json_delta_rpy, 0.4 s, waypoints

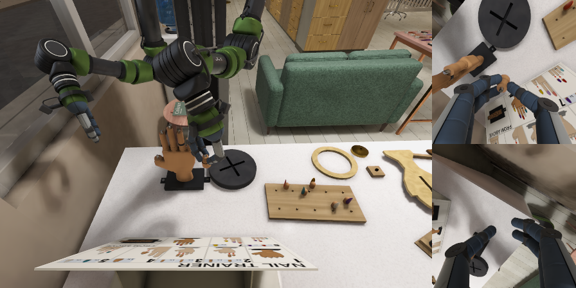R 353 -450 173, 19 7 -98, -92 -33 -21, 25, tips 0 -22 146, 12 21 147, -12 21 147. L 564 -138 195, -4 -4 -100, 84 54 -5, 7, tips 0 12 143, 12 -12 146, -12 -12 146. Camera 920 -194 584, -70 16 -69, 26 97 -3

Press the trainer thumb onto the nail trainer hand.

{"right": {"position": {"x": 0.1, "y": -0.1, "z": 0.0}, "thumb": {"thumb_x": 0.0, "thumb_y": 0.2, "thumb_z": 0.2}, "index": {"index_x": 0.0, "index_y": -0.1, "index_z": 0.2}, "middle": {"middle_x": 0.0, "middle_y": -0.1, "middle_z": 0.2}}, "left": {"position": {"x": -64.6, "y": -132.2, "z": 17.3}, "rotation": {"roll": -1.9, "pitch": -0.4, "yaw": -14.8}, "grip": 0.00, "thumb": {"thumb_x": 0.0, "thumb_y": -25.6, "thumb_z": -13.6}, "index": {"index_x": 0.0, "index_y": 24.9, "index_z": -13.0}, "middle": {"middle_x": 0.0, "middle_y": 23.9, "middle_z": -12.0}}}
